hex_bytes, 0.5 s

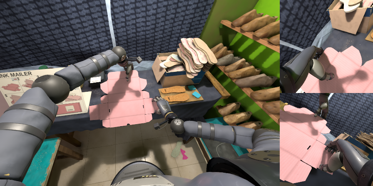R 101 599 389, -29 81 52, -17 -58 80, 56, tips 14 11 125, 21 82 125, 4 82 125, -12 83 122, -27 85 109. L -71 476 558, -2 99 -10, -22 -10 -97, 70, tips 15 -4 124, 21 -90 125, 4 -89 125, -12 -90 122, -28 -92 108. Base. Head -10 50. Camera 1373, 0 76 64, 100 0 0

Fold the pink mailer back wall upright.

7EA8038559F482587C6D880080080080080080080080080080080080080080080084D8CD7FC80080080045A800800800800800800800800800800800800800800800800800800800800
